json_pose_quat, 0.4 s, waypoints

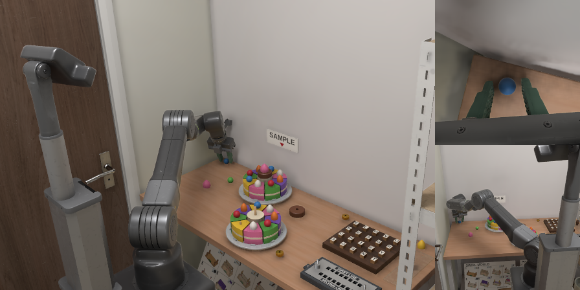R 743 466 21, 32 11 -94, 34 -94 0, 39. Base. Camera -555 -1050 999, 58 70 -41, 75 -66 -7
{"arm": {"position": [0.743, 0.466, 0.021], "rotation": [0.029, -0.970, -0.171, -0.170], "gripper": 0.039}, "base": [0.000, 0.000, 0.000]}

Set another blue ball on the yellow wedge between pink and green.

{"arm": {"position": [0.743, 0.466, 0.018], "rotation": [0.029, -0.970, -0.171, -0.171], "gripper": 0.000}}
